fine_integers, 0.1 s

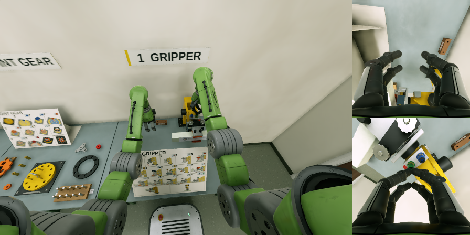R 622 -193 1074, 10 -8 -99, 65 76 1, 0, tips 18 -6 147, 18 8 147, -18 6 148, -18 -7 148. L 577 108 1012, 3 -7 -100, 100 5 3, 40, tips 18 28 147, 18 -28 147, -18 -28 147, -18 28 146. Base. Camera 113 -7 1610, 65 -6 -76, -9 -100 0
62224,-19301,107380,10423,28304,-574,0,1836,-559,14683,1842,825,14700,-1842,641,14768,-1843,-730,14754,57676,10825,101239,21173,22256,-416,4038,1843,2842,14656,1842,-2796,14698,-1842,-2797,14656,-1842,2795,14644,0,0,0

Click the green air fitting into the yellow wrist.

62264,-19310,107200,10422,28304,-574,22,1836,28,14381,1842,-27,14300,-1842,-411,14265,-1842,314,14252,57674,10815,101241,21178,22259,-407,4050,1839,2822,14651,1842,-2789,14703,-1842,-2808,14652,-1842,2806,14641,-1,-4,-2
